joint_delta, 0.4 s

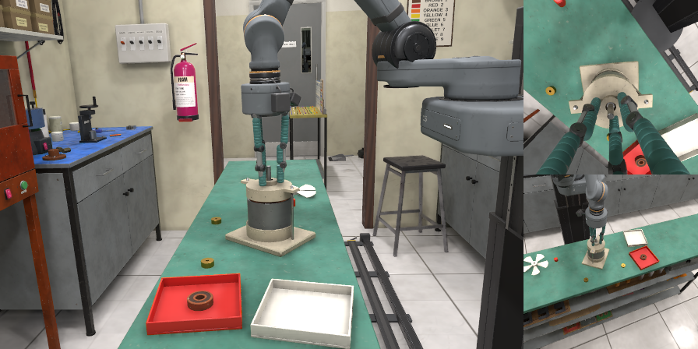R joints 29 -44 30 123 -8 31 -83, 494 6 1005, -1 0 -100, -100 -1 1, 34. Torso joints 885. Base. Camera 458 898 1232, 5 -97 -24, -100 -5 -3

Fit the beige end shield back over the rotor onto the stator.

R500501525497505475507492 B500500500
